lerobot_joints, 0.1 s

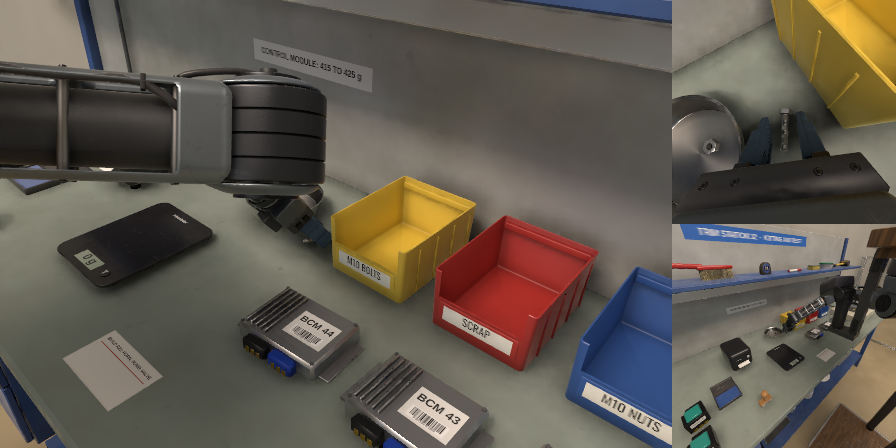R joints 38 84 -118 101 35 -69 -75, 932 10 21, 60 -22 -77, -35 -94 0, 36. Torso joints 420. Camera 363 -560 542, 62 58 -53, 68 -73 0
{"j1.pos": 38.1, "j2.pos": 83.9, "j3.pos": -117.9, "j4.pos": 101.0, "j5.pos": 34.5, "j6.pos": -69.0, "j7.pos": -74.6, "grip.pos": 38, "t1.pos": 419.6}

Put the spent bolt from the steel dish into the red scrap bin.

{"j1.pos": 38.0, "j2.pos": 83.9, "j3.pos": -117.9, "j4.pos": 100.8, "j5.pos": 34.6, "j6.pos": -68.9, "j7.pos": -74.7, "grip.pos": 0, "t1.pos": 419.6}
